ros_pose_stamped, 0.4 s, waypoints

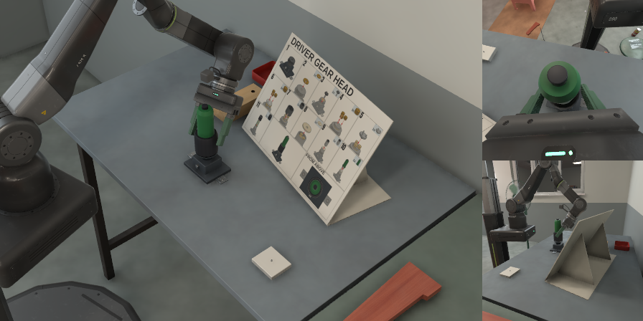R 445 -248 891, -62 -4 -78, -7 100 0, 72. Base. Camera -607 -1080 2022, 61 42 -67, 57 -82 0
pose: {position: {x: 0.4449, y: -0.2480, z: 0.8907}, orientation: {x: 0.033, y: -0.943, z: 0.010, w: 0.331}}
gripper: {position: 0.0721}
base: {forward: 0.0000, left: 0.0000, turn_left: 0.000}

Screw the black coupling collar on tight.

pose: {position: {x: 0.4440, y: -0.2477, z: 0.8909}, orientation: {x: 0.395, y: -0.857, z: 0.140, w: 0.300}}
base: {forward: 0.0001, left: 0.0000, turn_left: 0.000}
